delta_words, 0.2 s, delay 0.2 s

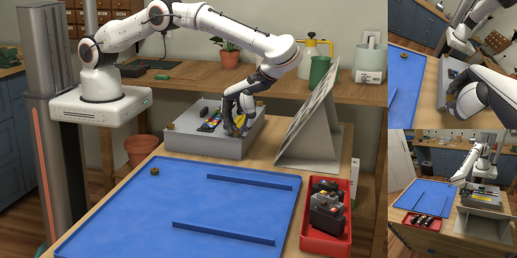R 128 505 1284, -2 100 -1, -69 -1 73, 17, tips 20 46 176, 33 85 177, 8 83 177, -14 60 80, -31 59 72. Base. Camera 599, -1 36 93, 100 2 0

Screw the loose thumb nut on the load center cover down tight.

R near 1 cw 16 tipright 1 open 1t500499500i500501500m500501500r500500499l501500500 B500500500
